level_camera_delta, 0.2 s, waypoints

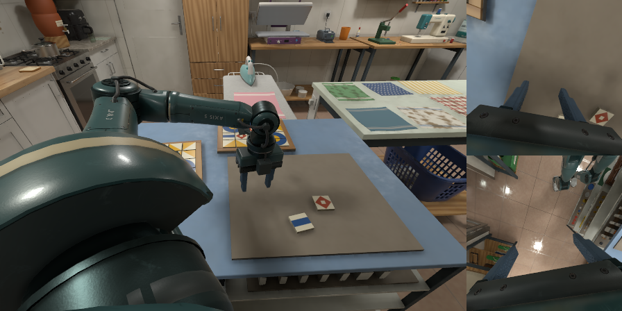R 437 166 -239, 0 100 0, -58 0 82, 110. L 64 433 424, -2 100 0, 97 2 24, 60. Base. Head 55 38. Camera 1407, 0 61 79, 100 0 0

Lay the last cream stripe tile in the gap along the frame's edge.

R500500500 L545500467500502499500 B500500500 E495501
